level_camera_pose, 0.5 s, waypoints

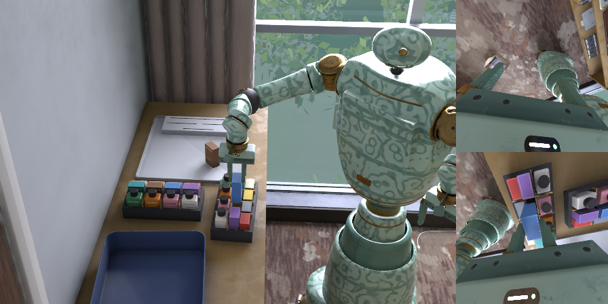R 28 1168 1537, 0 100 1, -99 0 10, 30. L 590 1135 1247, 0 100 0, -66 0 76, 110. Base. Camera 1352, 0 57 82, 100 0 0
R507792634500600501401500510030 L648784562500600500434500576110 B500500500

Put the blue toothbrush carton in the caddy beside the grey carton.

R507797633500600500401500511027
